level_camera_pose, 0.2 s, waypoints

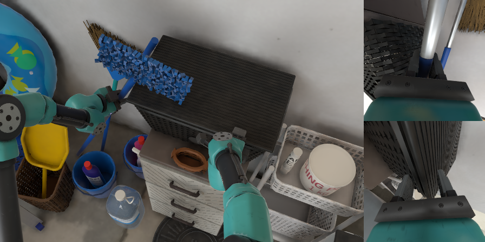R 182 992 482, 32 54 78, 21 -84 50, 55. L -214 1109 720, 64 50 58, -46 -36 81, 23. Camera 1227, 1 87 49, 100 -1 0
R545748370532554578521416550055 L446777430564550558454464581023

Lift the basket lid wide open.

L445777430564550558454464581000
